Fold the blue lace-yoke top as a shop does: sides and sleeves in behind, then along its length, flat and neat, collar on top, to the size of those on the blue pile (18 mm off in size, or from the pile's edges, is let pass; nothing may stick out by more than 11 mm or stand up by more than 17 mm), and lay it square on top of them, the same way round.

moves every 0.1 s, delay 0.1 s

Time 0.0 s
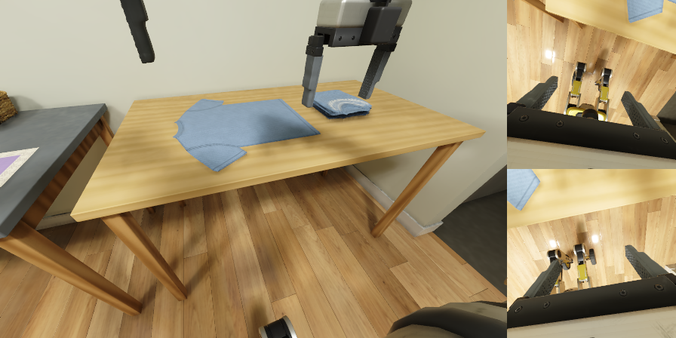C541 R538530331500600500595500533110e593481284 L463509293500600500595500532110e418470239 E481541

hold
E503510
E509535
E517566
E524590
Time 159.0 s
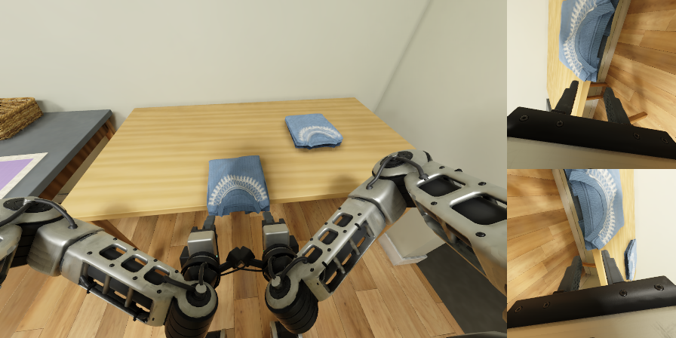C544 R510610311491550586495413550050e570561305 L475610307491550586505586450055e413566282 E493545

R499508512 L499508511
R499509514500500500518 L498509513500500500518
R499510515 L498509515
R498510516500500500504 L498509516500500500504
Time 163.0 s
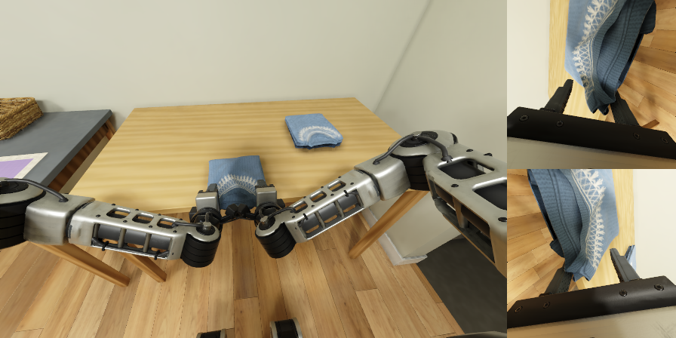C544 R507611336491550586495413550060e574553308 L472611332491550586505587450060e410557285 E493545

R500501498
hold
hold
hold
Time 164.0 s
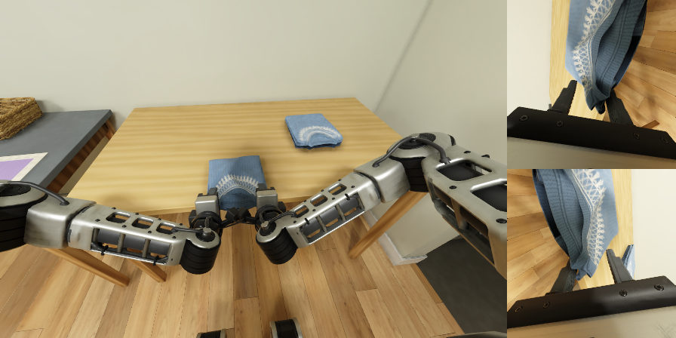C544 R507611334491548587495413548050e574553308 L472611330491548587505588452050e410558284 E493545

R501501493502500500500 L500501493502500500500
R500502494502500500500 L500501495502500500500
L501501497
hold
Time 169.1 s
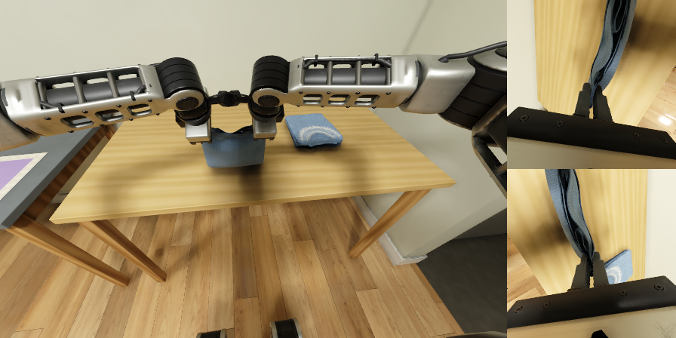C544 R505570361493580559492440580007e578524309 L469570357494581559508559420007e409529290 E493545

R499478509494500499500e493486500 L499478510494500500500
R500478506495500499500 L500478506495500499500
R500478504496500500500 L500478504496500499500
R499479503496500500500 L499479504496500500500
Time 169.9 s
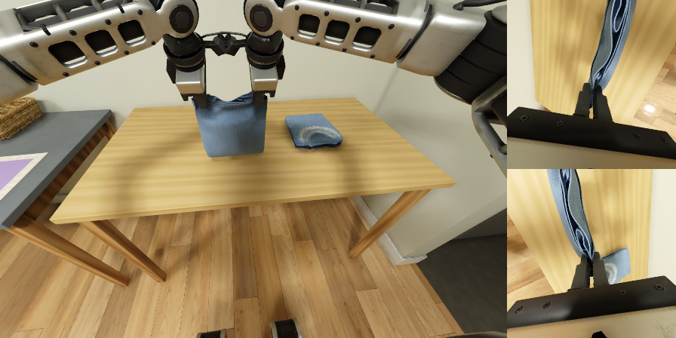C544 R504552366495588547491453588007e572515310 L469552362495588546509547412007e417519292 E493545

R500481502497500500500 L500481501498500500500
R499482501498500499500 L499483501498500500500
R500483500498500499500 L500484501498500500500
R501486500 L500485501498500499500
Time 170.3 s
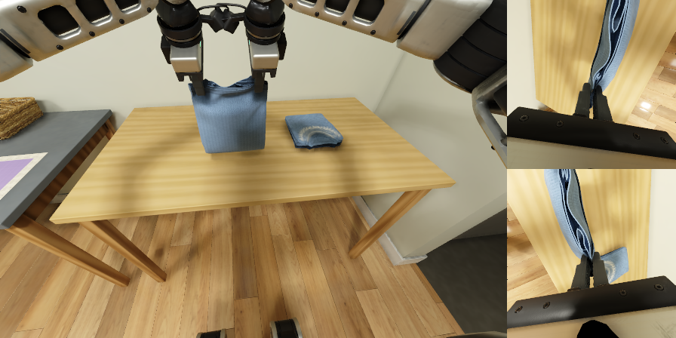C544 R504544366495590543490456589007e569511309 L469544363495590543509543410007e420514293 E493545

R500492500499501500500 L500491500
L500497500
hold
hold
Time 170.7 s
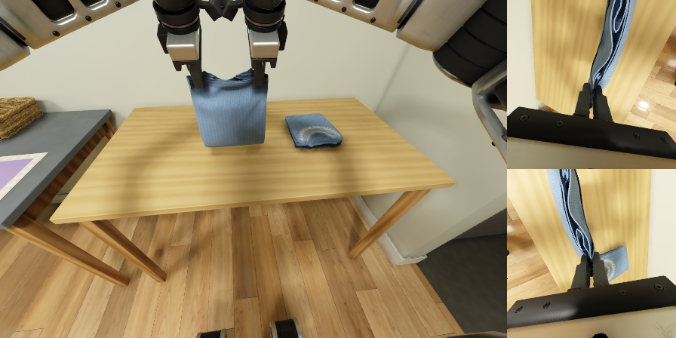C544 R504541366496591542491458590007e567509309 L469541363496591542509542410007e421512293 E493545

hold
hold
hold
hold
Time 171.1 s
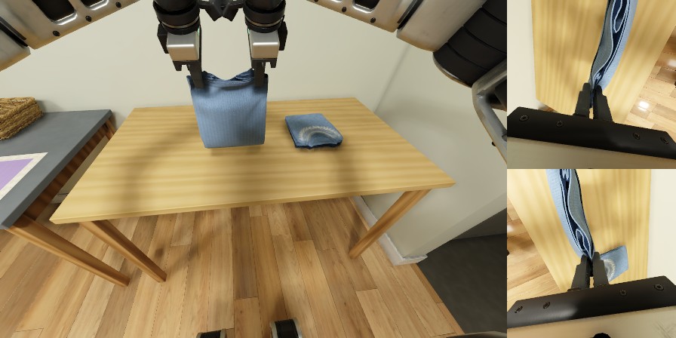C544 R504541366496591542491458590007e567509309 L469541363496591542509542410007e421512293 E493545

hold
hold
hold
hold
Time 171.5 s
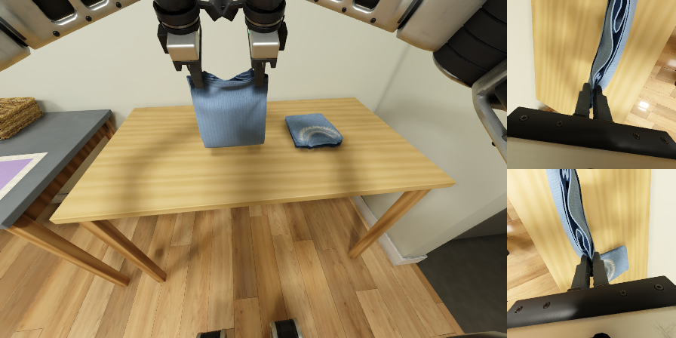C544 R504541366496591542491458590007e567509309 L469541363496591542509542410007e421512293 E493545

hold
hold
hold
hold
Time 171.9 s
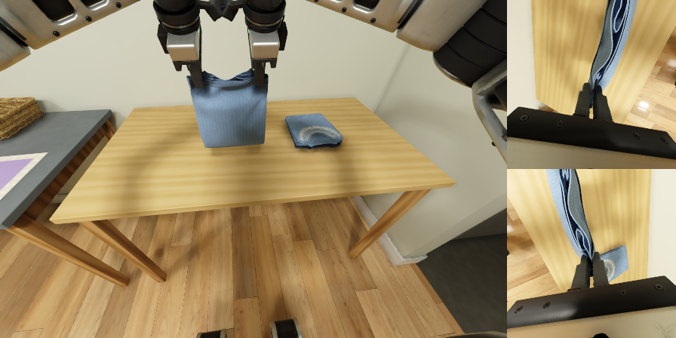C544 R504541366496591542491458590007e567509309 L469541363496591542509542410007e421513293 E493545

hold
hold
hold
hold
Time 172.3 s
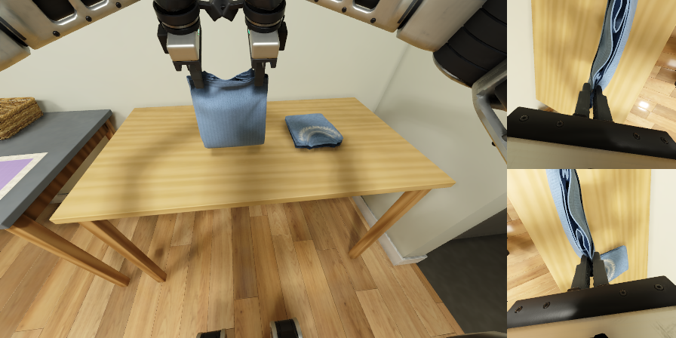C544 R504541366496591542491458590007e567509309 L469541363496591542509542410007e421513293 E493545

hold
B500500498
B500500493
B500500485
B500500476
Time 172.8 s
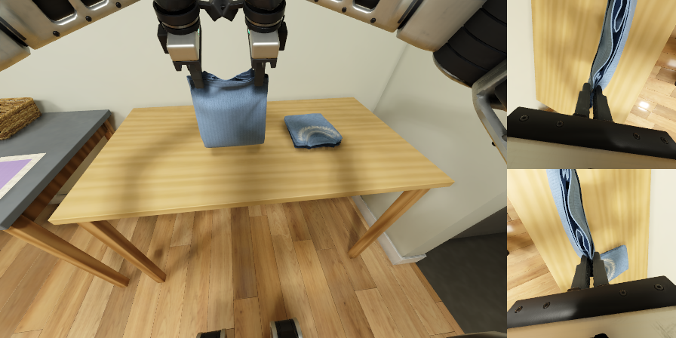C544 R504541366496591542491458590007e568509309 L469541363496591542509542410007e422513293 E493545

R501499500 L501500500 B500500468
R502499500 B500500461
L501500500 B500500454
B500500447
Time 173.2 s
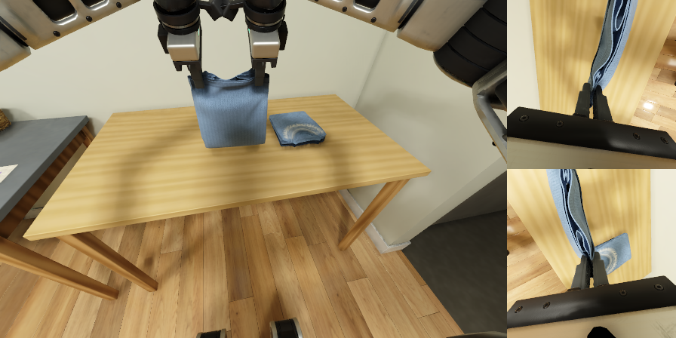C544 R504541366496591542491458590007e568509309 L469541363496591542509542410007e422513293 E493545

L501499500 B500500441
B500500436
R501500500 B500500431
L501500500 B500500426
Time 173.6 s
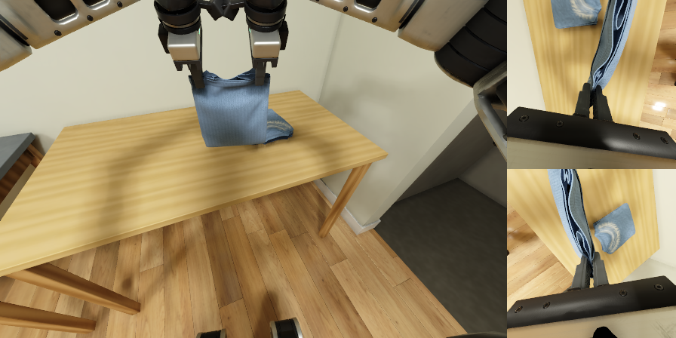C545 R505541366496591542491458590007e568509309 L469541363496591542509542410007e422512293 E493545

B500500422
B500500420
B500500419
B500500417
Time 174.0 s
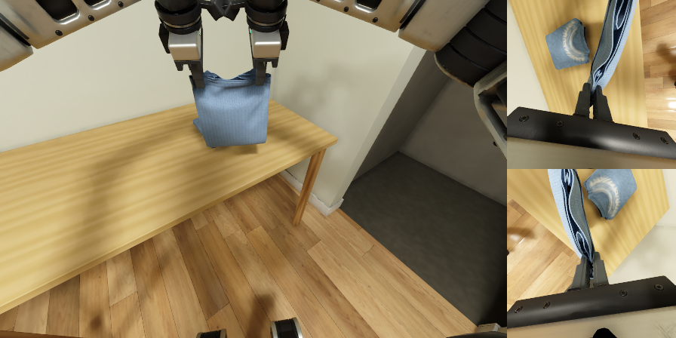C545 R505541366496591542491458590007e568509309 L470541363496591542509542410007e422512293 E493545

B500500417
B500500417
B500500419
B500500421
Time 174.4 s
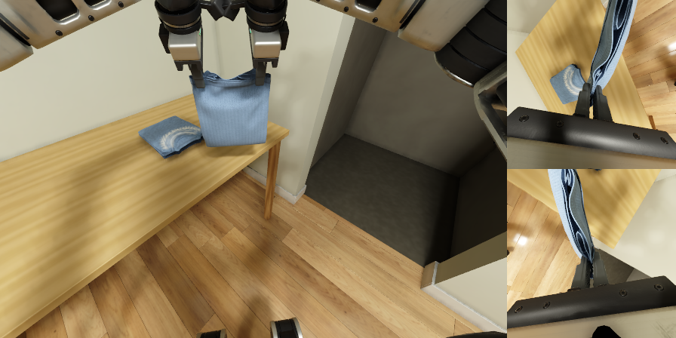C545 R505541366496591542491458590007e568509309 L470541363496591542509542410007e422512293 E493545

B500500424
B500500427
B500500432
B500500437
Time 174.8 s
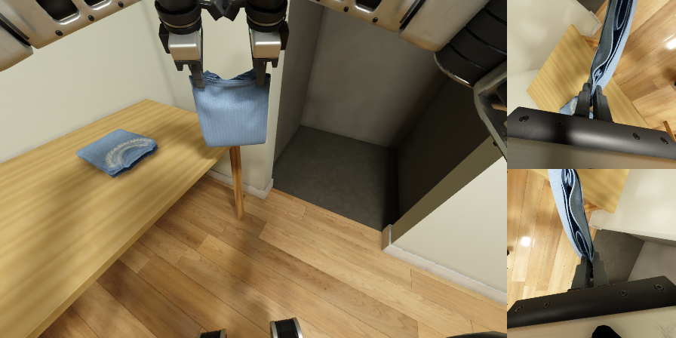C545 R505541366496591542491458590007e568509309 L470541363496591542509542410007e422512293 E493545

B500500443
B500500449
R499500500 L499500500 B500500456
B500500463
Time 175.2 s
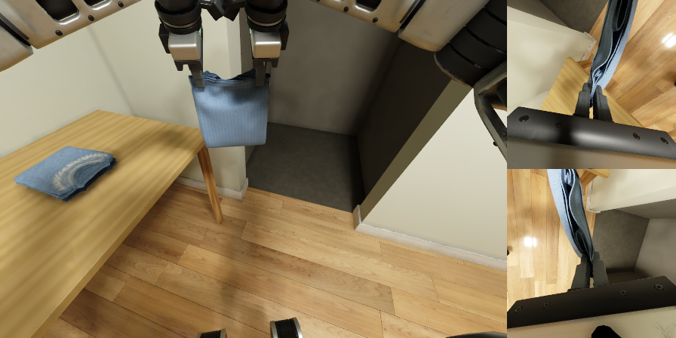C544 R505541366496591542491458590007e568509309 L470541363496591542509542410007e422512293 E493545

L499500499 B500500470
L499500499 B500500478
R499500500 B500500487
L498500500 B501500495
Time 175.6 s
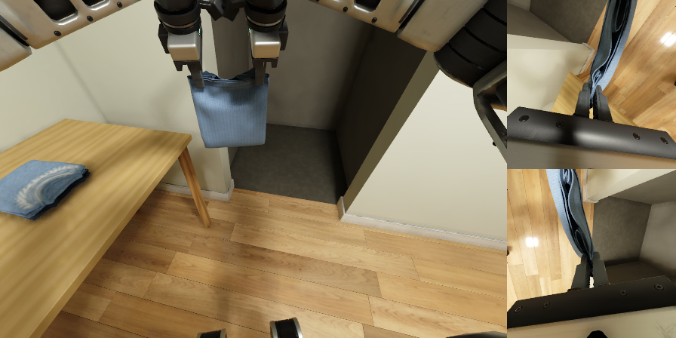C544 R505541366496591542491458590007e568509309 L469541363496591542509542410007e422512293 E493545

B507500499
B520500500
R500501501 B534500500
B546500500
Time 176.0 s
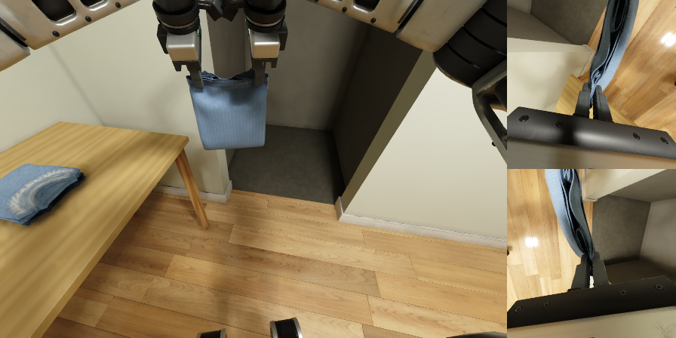C544 R504540366496590542491457590007e567509310 L469540363496591542509542410007e421513294 E493545

L500501502 B555500500
B560500500
B561500500
B559500500
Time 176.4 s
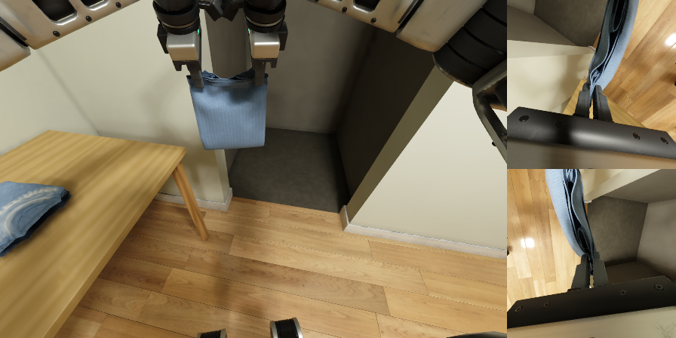C544 R504541366496591542491458590007e567509309 L469541363496591542509542410007e421513293 E493545

B553500500
B543500500
B531500500
B517500500
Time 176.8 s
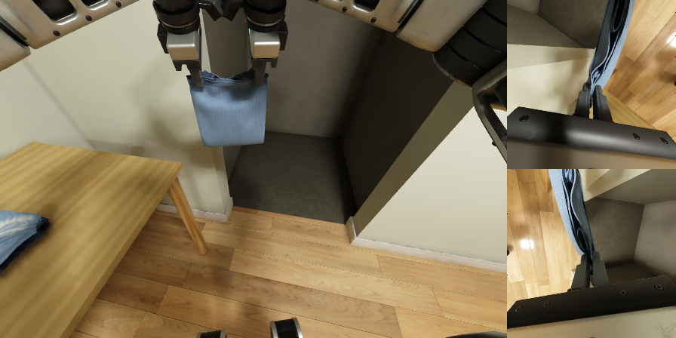C545 R504541366496591542491458590007e568509308 L469541363496591542509542410007e422512292 E493545

B506500502
B501500507
B502500514
B506500522
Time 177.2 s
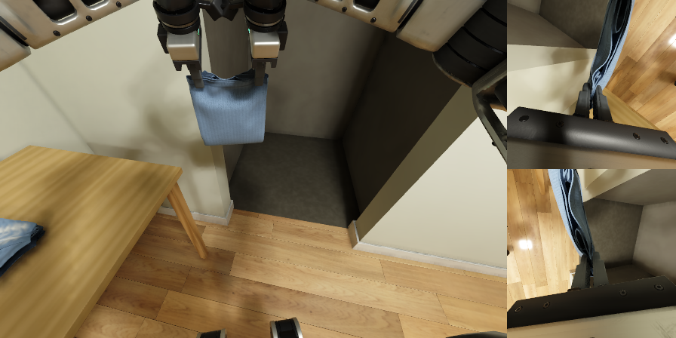C544 R504541366496591542491458590007e567509309 L469541363496591542509542410007e421513293 E493545

R499500501 B509501530
L499500500 B511501538
R498500500 L498500499 B513501545
B514500552
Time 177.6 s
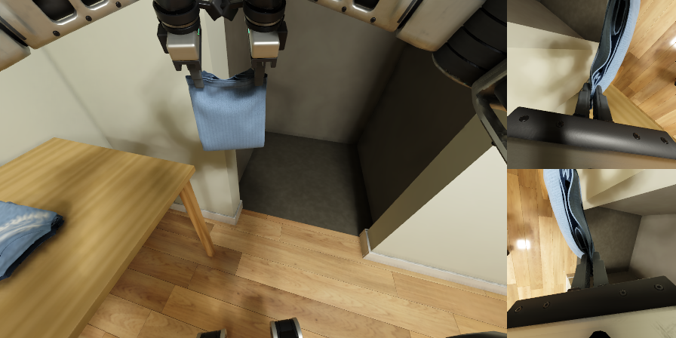C544 R504541366496591542491458590007e567509309 L469541363496591542509542410007e421512293 E493545

B516500558
B517501563
R499500500500499500500 L499500500 B518501568
B519501573
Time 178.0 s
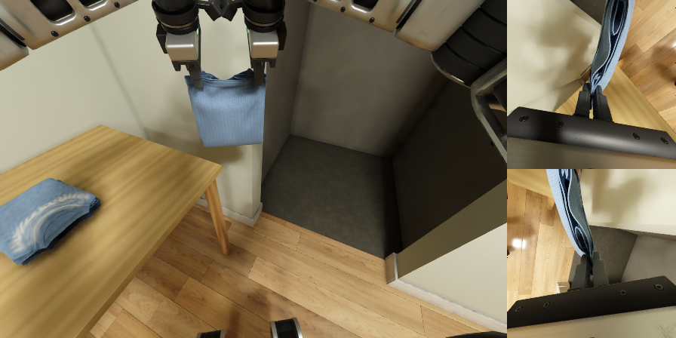C544 R504541366496591542491458590007e567509309 L469541363496591542509542410007e421513293 E493545

B521502577
L500500500500499501500 B522502579
R499500500 B522502581
B522502583
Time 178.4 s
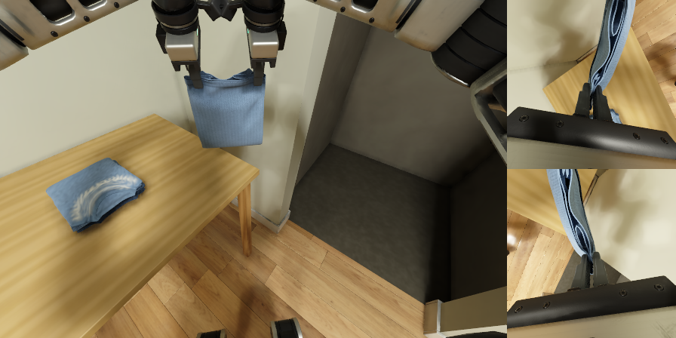C545 R504541366495591542490458590007e567509309 L468541363495591542509542410007e421513293 E493545

B522502584
B522501583
B522501582
B521502580
